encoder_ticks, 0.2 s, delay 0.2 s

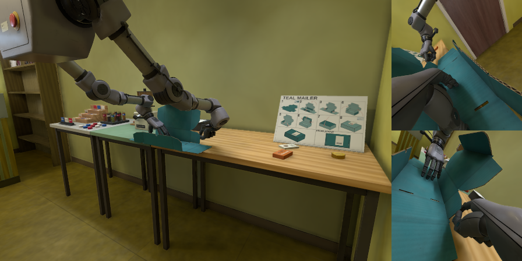R joints 35 10 44 59 -60 -78, 624 -236 800, 15 19 -97, 59 77 24, 0, tips 33 78 95, 26 110 121, 5 40 64, -11 38 58, -27 37 55. L joints 37 -8 44 32 -77 -93, 566 80 795, 6 -3 -100, 0 100 -3, 96, tips 15 12 123, 25 -99 126, 5 -106 125, -16 -106 122, -40 -102 103. Torso joints 692. Base. Camera -335 -777 1110, 83 52 -21, 53 -85 -2
2448,2160,2551,2714,1366,1158,0,33,78,95,26,110,121,5,40,64,-11,38,58,-27,37,55,2468,1955,2554,2417,1168,992,96,15,12,123,25,-99,126,5,-106,125,-16,-106,122,-40,-102,103,692,0,0,2048

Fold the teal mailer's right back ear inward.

2290,2161,2802,2732,1319,1226,0,33,78,95,27,110,121,5,40,64,-11,38,58,-27,37,55,2463,1947,2540,2388,1185,993,96,14,13,123,25,-95,127,5,-107,125,-16,-106,122,-39,-101,103,691,0,0,2048
